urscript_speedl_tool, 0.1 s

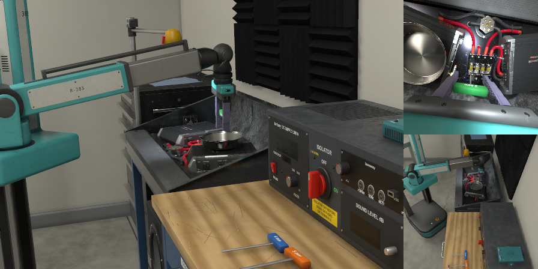R 54 431 2055, -4 100 8, -24 -9 97, 75. Camera 1340, -1 22 98, 100 5 0

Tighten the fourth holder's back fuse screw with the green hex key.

speedl(in_tool([-0.009, -0.003, -0.001, 0.02, -0.03, 1.34]), a=5)
rq_move(125)
